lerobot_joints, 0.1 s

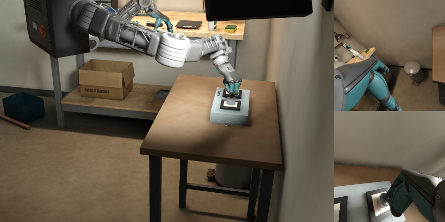R joints 62 66 -75 97 45 -100 120, 515 -497 94, 1 -1 -100, -1 -100 1, 0, tips 21 44 80, 18 41 122, 6 43 74, -10 40 66. L joints 38 15 -20 98 15 -94 21, 632 185 186, 0 0 -100, -100 0 0, 96, tips 15 12 123, 21 -106 124, 4 -106 125, -13 -107 122. Torso joints 382. Base. Camera -579 -1599 740, 52 74 -42, 82 -57 1
{"right_j1.pos": 62.3, "right_j2.pos": 66.4, "right_j3.pos": -75.1, "right_j4.pos": 96.7, "right_j5.pos": 45.3, "right_j6.pos": -99.7, "right_j7.pos": 120.3, "right_grip.pos": 0, "right_thumb_x.pos": 20.6, "right_thumb_y.pos": 44.0, "right_thumb_z.pos": 80.2, "right_index_x.pos": 18.4, "right_index_y.pos": 41.1, "right_index_z.pos": 121.9, "right_middle_x.pos": 5.9, "right_middle_y.pos": 43.4, "right_middle_z.pos": 74.3, "right_ring_x.pos": -10.0, "right_ring_y.pos": 39.9, "right_ring_z.pos": 66.3, "left_j1.pos": 38.5, "left_j2.pos": 15.1, "left_j3.pos": -19.8, "left_j4.pos": 98.0, "left_j5.pos": 14.7, "left_j6.pos": -94.1, "left_j7.pos": 21.1, "left_grip.pos": 100, "left_thumb_x.pos": 15.0, "left_thumb_y.pos": 12.0, "left_thumb_z.pos": 123.1, "left_index_x.pos": 21.1, "left_index_y.pos": -105.7, "left_index_z.pos": 124.2, "left_middle_x.pos": 4.0, "left_middle_y.pos": -106.2, "left_middle_z.pos": 125.3, "left_ring_x.pos": -12.6, "left_ring_y.pos": -106.9, "left_ring_z.pos": 121.5, "t1.pos": 381.8, "forward.pos": 0.0, "left.pos": 0.0, "turn_left.pos": 0.0}

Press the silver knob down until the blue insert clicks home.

{"right_j1.pos": 61.4, "right_j2.pos": 65.5, "right_j3.pos": -75.7, "right_j4.pos": 95.9, "right_j5.pos": 45.5, "right_j6.pos": -98.6, "right_j7.pos": 120.6, "right_grip.pos": 0, "right_thumb_x.pos": 20.5, "right_thumb_y.pos": 44.0, "right_thumb_z.pos": 79.8, "right_index_x.pos": 17.2, "right_index_y.pos": 48.3, "right_index_z.pos": 124.9, "right_middle_x.pos": 5.8, "right_middle_y.pos": 43.3, "right_middle_z.pos": 74.4, "right_ring_x.pos": -10.0, "right_ring_y.pos": 39.9, "right_ring_z.pos": 66.2, "left_j1.pos": 38.6, "left_j2.pos": 15.3, "left_j3.pos": -19.6, "left_j4.pos": 98.1, "left_j5.pos": 14.9, "left_j6.pos": -94.3, "left_j7.pos": 20.9, "left_grip.pos": 100, "left_thumb_x.pos": 15.0, "left_thumb_y.pos": 12.0, "left_thumb_z.pos": 123.1, "left_index_x.pos": 21.1, "left_index_y.pos": -105.7, "left_index_z.pos": 124.2, "left_middle_x.pos": 4.0, "left_middle_y.pos": -106.2, "left_middle_z.pos": 125.3, "left_ring_x.pos": -12.6, "left_ring_y.pos": -106.9, "left_ring_z.pos": 121.5, "t1.pos": 380.6, "forward.pos": 0.0, "left.pos": 0.1, "turn_left.pos": 0.0}
